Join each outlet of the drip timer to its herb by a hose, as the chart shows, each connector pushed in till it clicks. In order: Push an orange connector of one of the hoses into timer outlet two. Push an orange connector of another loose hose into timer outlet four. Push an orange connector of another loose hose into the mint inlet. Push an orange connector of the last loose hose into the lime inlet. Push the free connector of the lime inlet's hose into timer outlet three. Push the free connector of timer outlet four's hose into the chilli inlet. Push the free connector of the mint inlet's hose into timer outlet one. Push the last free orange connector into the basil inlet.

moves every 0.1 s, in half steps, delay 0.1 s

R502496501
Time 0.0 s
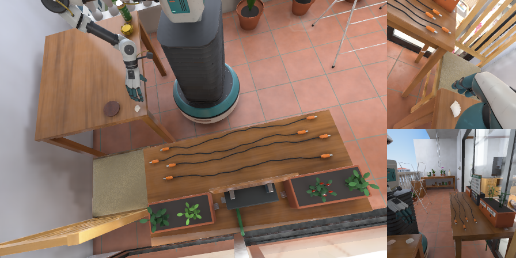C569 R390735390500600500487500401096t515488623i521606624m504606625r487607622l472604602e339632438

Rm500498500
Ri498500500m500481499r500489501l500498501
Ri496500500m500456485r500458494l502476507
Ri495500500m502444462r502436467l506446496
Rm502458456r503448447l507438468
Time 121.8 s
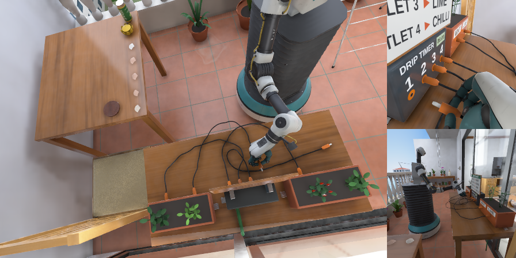C569 R529748287501585447402490482001t518535606i518558608m506545563r490542556l478542551e540726395

R504506468
R505500490
hold
hold
hold
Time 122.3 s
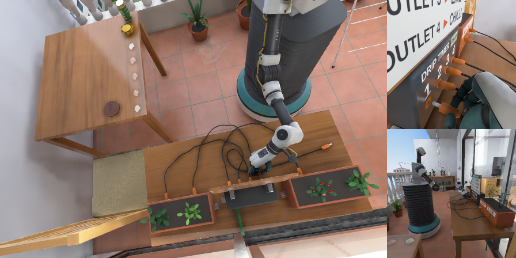C569 R529750279500585447402490484001t518535606i518558608m506545563r490542556l478542551e546722388

hold
hold
R500494503
hold
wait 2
R503498500504504502500
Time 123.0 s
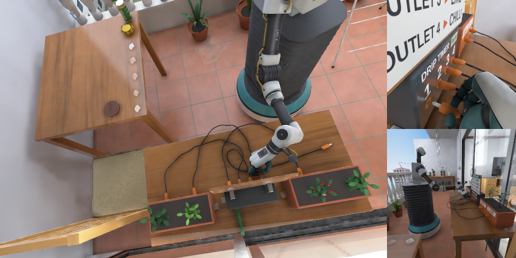C569 R529750279500585447402490483001t518535606i518558608m506545563r490542556l478542551e546722388

R503500497507504502500
R505498496504502502500
R502496496501502502500
R502494493
R502494493
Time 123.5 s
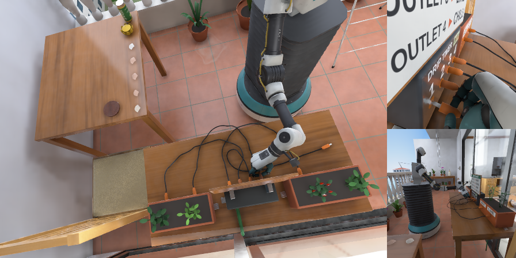C569 R529751277498587450402489485001t518535606i518558608m506545563r490542556l478542551e548720386

R503494495
R503492495
R503492495
hold
hold
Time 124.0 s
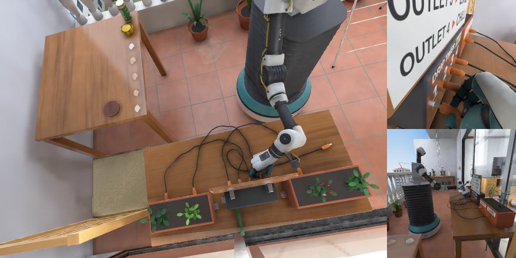C569 R529750276498587450402489486001t517536605i518558608m506545563r490542556l478542551e550718384

R505488490
R507482483
R508482479
R511488479
R513488478
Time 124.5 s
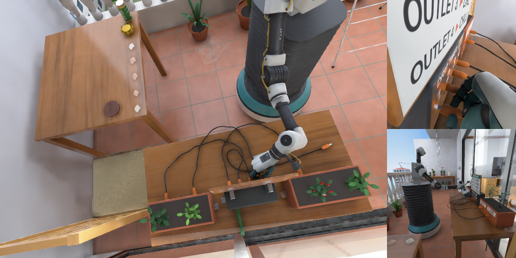C569 R529749274497587451402489486001t515536605i518558608m506545563r490542556l478542551e551716382

R513488475
hold
R511490479
hold
hold
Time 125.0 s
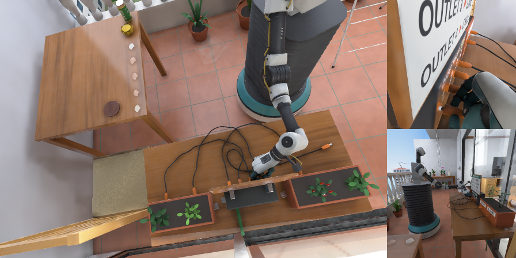C569 R530749273497587451402489487000t512537604i518559608m506545563r490542556l478542551e552715380

Ri506474480r500501500
hold
R509492489t507518490i505479486
R506492500t502507497i501492496
R499494511t500499500i500501500r500499500
R499496511t500497500i500503500
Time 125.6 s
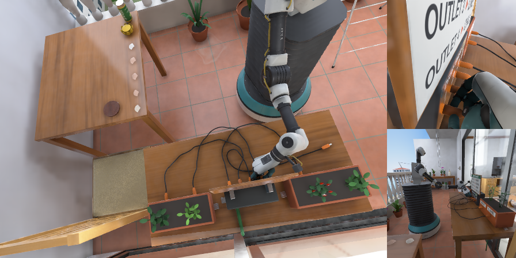C569 R530749272497587450402489486001t513536605i518559608m506545563r490543556l478542551e552715381

R499498508t499496501i499503499
Ri500502500
Rt500499500i500501500
Rt501500499m500499502r500500502l500499501
Rt503499500m500499506r500499504l500498503
